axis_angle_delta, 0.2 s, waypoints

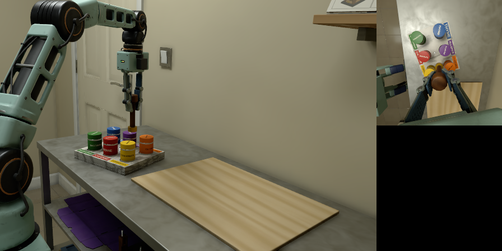R 509 285 209, 0 0 -100, 96 27 0, 29. Base. Camera -78 -723 450, 62 74 -25, 77 -63 5

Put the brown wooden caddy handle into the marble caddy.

position: -1.9 3.8 -0.4; rotation: 0.00 0.00 1.00 6.0; gripper: 1.4
